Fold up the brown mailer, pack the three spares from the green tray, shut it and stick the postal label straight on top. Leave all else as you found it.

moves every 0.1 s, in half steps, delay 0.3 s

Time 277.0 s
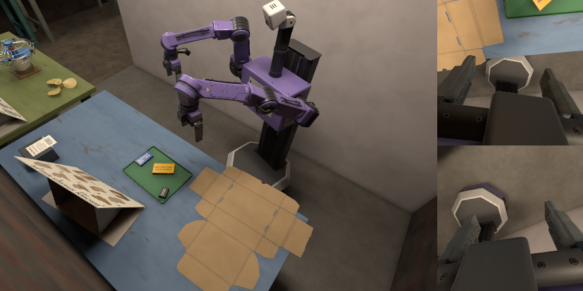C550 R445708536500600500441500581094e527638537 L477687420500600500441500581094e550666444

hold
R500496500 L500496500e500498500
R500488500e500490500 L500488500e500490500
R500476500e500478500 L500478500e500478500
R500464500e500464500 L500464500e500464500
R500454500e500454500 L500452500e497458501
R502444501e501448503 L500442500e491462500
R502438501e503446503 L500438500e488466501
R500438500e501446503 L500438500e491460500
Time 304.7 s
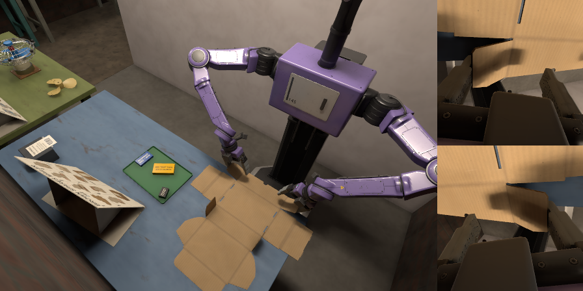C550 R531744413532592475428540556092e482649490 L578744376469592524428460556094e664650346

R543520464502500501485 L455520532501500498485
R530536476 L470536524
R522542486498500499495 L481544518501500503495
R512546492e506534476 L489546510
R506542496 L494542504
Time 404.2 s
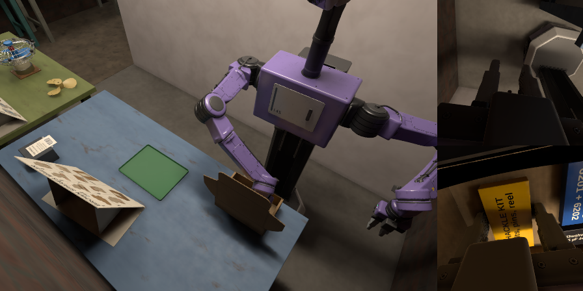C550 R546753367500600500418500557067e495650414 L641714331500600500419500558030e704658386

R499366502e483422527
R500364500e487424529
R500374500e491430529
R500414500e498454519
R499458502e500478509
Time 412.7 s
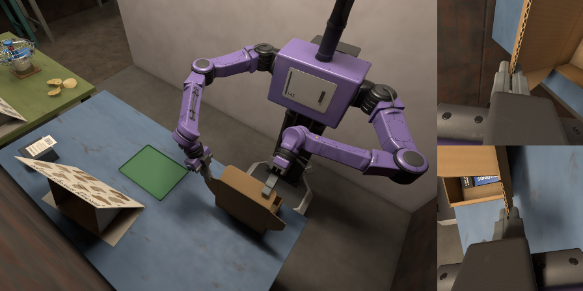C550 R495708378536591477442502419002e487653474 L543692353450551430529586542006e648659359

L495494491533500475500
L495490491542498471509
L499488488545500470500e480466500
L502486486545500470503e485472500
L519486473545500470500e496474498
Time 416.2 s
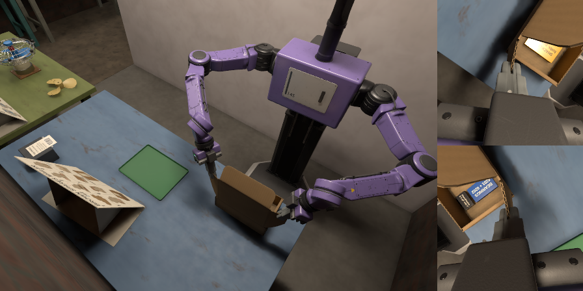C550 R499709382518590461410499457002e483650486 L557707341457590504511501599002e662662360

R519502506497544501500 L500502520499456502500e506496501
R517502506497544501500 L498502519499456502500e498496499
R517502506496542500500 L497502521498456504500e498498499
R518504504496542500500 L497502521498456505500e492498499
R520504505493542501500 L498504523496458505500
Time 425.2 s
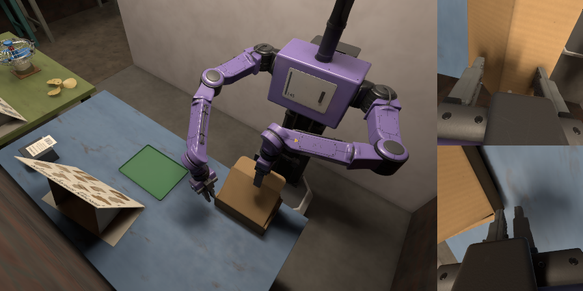C550 R500729364527594481430506429014e498657456 L545704377495600493557509581071e630650362

R547534484
hold
hold
hold
hold
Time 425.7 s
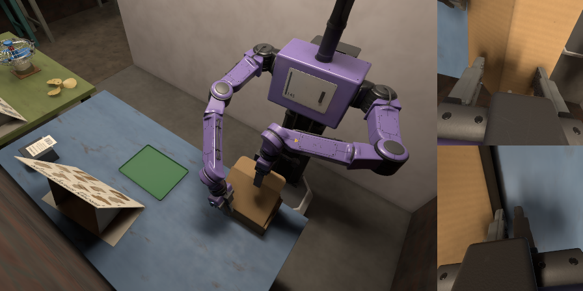C550 R515738357530593478441500419014e505662449 L545704377495600493557509582071e630650362

R502500501 L499512502494502504497
R504500502500498500500 L500524504490502508495
L501534507484500510500
Re501500498 L502536505482500511494e512522497
Re501500498 L501534503475500517500e515522496
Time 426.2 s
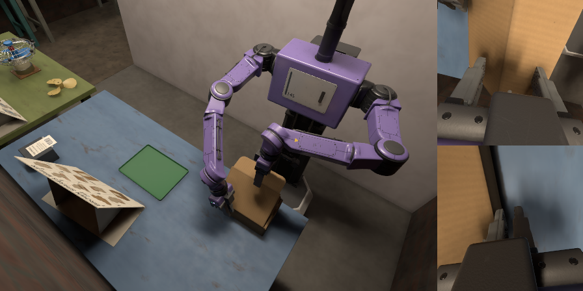C550 R515738357530593478442499419014e505662450 L545706377493599490558512581066e630651362

L500534500469500521494e520524496
Re499506502 L499532497464500526500
L499532497462500525495
L496530494464500526500
L493524490468500523495
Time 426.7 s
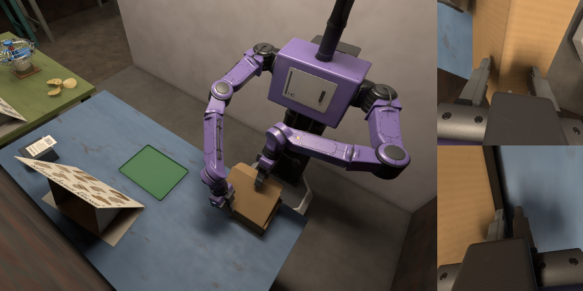C550 R515737357530593478442499419013e506662449 L545713378479594471554535576054e634655361

L496532494474500519500
L500542500478500514497
L505546504484500510500
L506546507485500509500
L505540504487500509500
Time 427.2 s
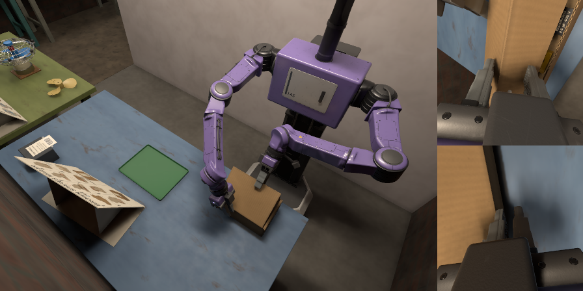C550 R515737357530593478442499419013e505663450 L545720377465580451546560565042e635660361

L505536504488500508504
L503522503504500495500e502512501
L505510504523498482508e503498499
L505502504539498472500e503488497
L507504508547500469500
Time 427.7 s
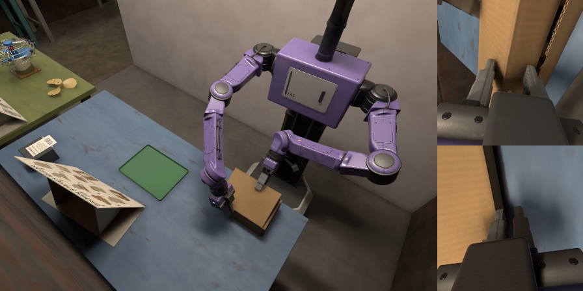C550 R515737357530593478442499419013e505663450 L546728379461574445543567560047e634665362

L508506510545500470500
L507506510538500474503
L505508509535500476500
L505512509532500477500e489508504
L505518509531500481500
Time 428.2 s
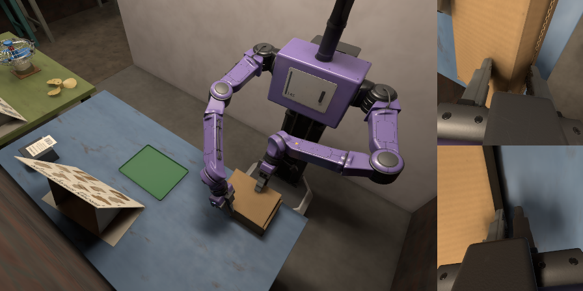C550 R515738357530593478442499418014e505663450 L548728381480594471554535576054e634661362

L505526509525500483500
L504532506516500490500
L503532503
L501528503
L502530501
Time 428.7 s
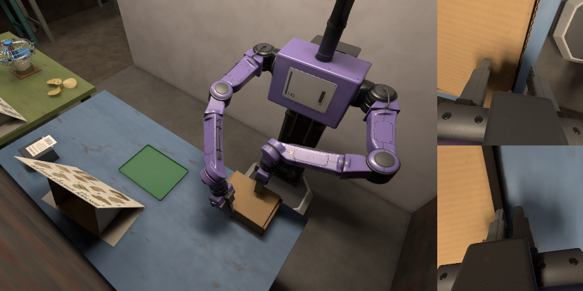C550 R515738357530593478442500418014e505663450 L549732383494600492558510581054e631664363

hold
hold
hold
R472496498 L502484501e501494498
R446490502501502498503 L505446498506500496493e510476493
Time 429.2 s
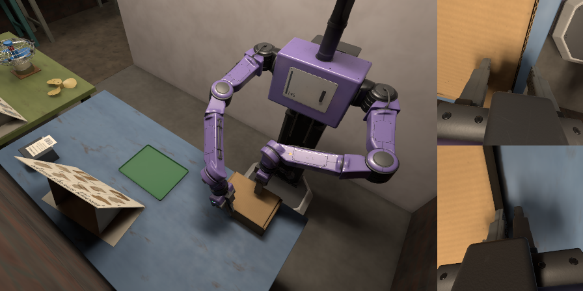C550 R516737357530593477442499419013e505663450 L549733383493599490558513581054e631664363

R416488521502502501500 L521436474504502506500e551478484
R409486546 L543454449500504520494e595492479
R402486565503500503500 L562480431498504528500e626512483
R407490570502500505507 L565490424498504530493
R429500575497500512500 L563492423498506530500
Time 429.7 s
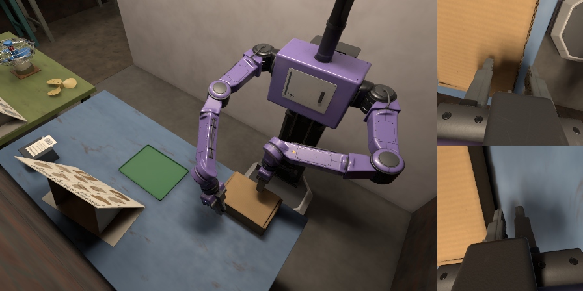C550 R503736361530593478441500419016e502662453 L552725379489599492558513580041e639661360

R461512586492500518505 L559496424496506529496
R506522593484502526500e432466616 L554508430492506527500
R539526593478502529500e446468614 L544526437486504526500
R563528584473502530500e462476599 L528556449482502525500e562532524
R573532572472500529500e475486579 L509580460480500520500e533542519
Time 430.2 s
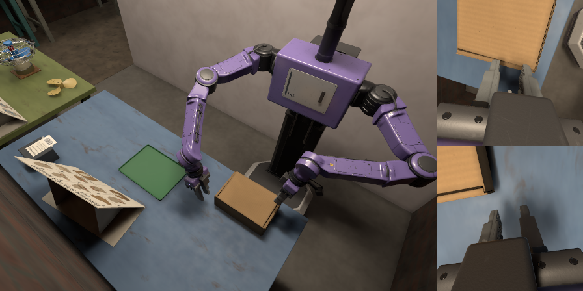C550 R489737379519595474441490420028e487657472 L566724361466593490557529577030e668663361

R577536563471498526500e485506561 L493596481485500513500e511532509
R575534552470498522500e491524549 L483594499490500507500e482542505
R553522533478498514500e495524531 L485564509e481532502
Le490522502
L497504501
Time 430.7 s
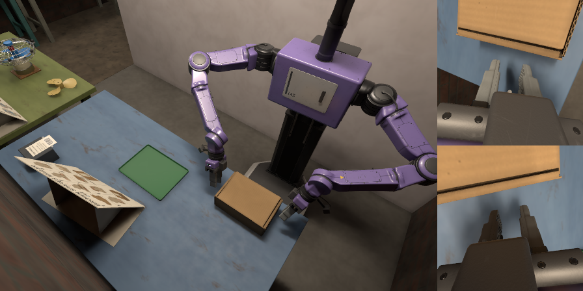C550 R505744395497589454446460426028e482655490 L568741354453586480553545572030e674671364

R500500500500500500500
R500500500
hold
R501500498 L498500504
R509500495 L494500508
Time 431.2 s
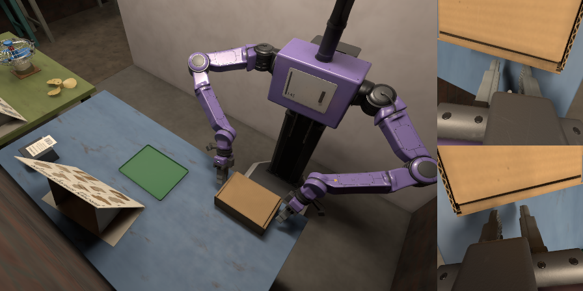C550 R508745397495586449448454428028e481657492 L567745355453586480552546572030e673673365

R517500492500498500500 L490500513500498500500
R518500490 L488500512
R512500492 L489500510
R507498494501500498500 L493498506501500498500
R503494497504500495500 L495494502503500497500
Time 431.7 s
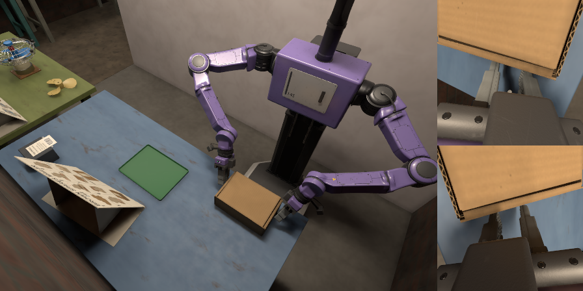C550 R511745396495586449448454428028e482657490 L565745356453586479552546572030e672674364

R501484494513500491500 L493484497515500491500
R496476489523500484500 L490476493524500485500
R492468483531500479500 L488468488531500479500
R489466480536500474500 L487468485535500476500e448480485
R488466479537500473500 L484466482538500475500e442484487
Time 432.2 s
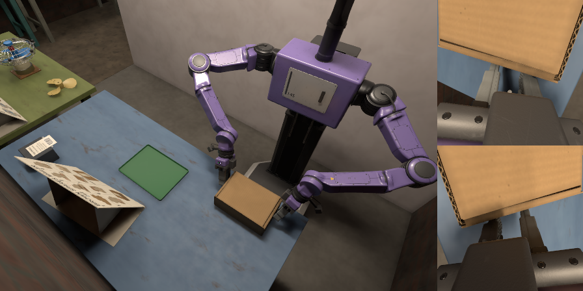C550 R510743395499590455446462425028e482654487 L564743356458590485554538575030e669672363

R488468477537500473500 L482468481539500476500e432486489
R487470476537498473500 L480468480538500475500e429484492
R486470474537498473500 L481470478538500475500e417488495
R484474473536500474500 L480474476538502475500
R482476472536500474500 L479476473538500475500
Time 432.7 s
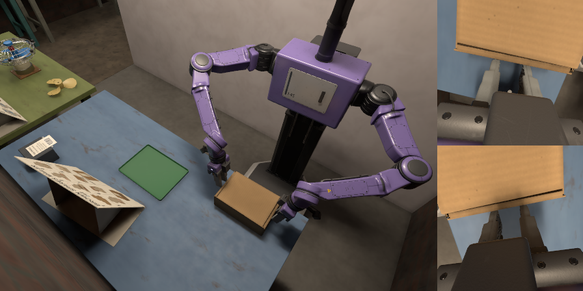C550 R507736390518597482441495419028e485650477 L561736352477597511558505582030e656668360

R482480472536500474500 L480480471536500474500
R482482472533500475500 L481482474533500475500
R489488480523500484500 L486488483523500484500
hold
hold
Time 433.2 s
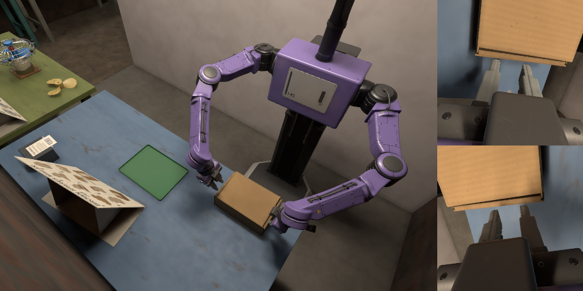C550 R503731384538592509445530422028e496655458 L557731346496592539556470577030e632666363

hold
L502498501
R497502503497500501500 L503502499497500501500
R497510516487502509500 L514510504487500509500
R499516532474502519500e432470586 L528516511474500519500e609504473
